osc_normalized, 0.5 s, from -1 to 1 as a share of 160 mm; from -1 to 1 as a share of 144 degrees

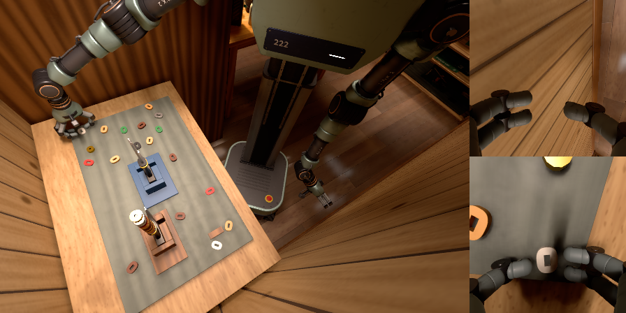R 279 -743 779, 6 -5 -100, 84 -53 7, 33, tips 0 -25 129, 12 25 131, -12 25 131. L 200 331 554, 18 71 -69, -77 -33 -54, 33, tips 0 26 130, 12 -24 131, -12 -24 131. Base. Camera 646 -92 1547, -49 -4 -87, -24 97 9

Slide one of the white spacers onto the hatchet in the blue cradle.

[-0.001, 0.000, -0.027, 0.000, 0.000, 0.000, 0.48, 0.000, -0.007, 0.001, 0.000, 0.000, -0.007, 0.000, 0.000, 0.000, 0.000, 0.000, 0.000, 0.000, 0.000, 0.000, 0.49, 0.000, 0.000, 0.000, 0.000, 0.000, 0.000, 0.000, 0.000, 0.000, 0.000, 0.000, 0.000]
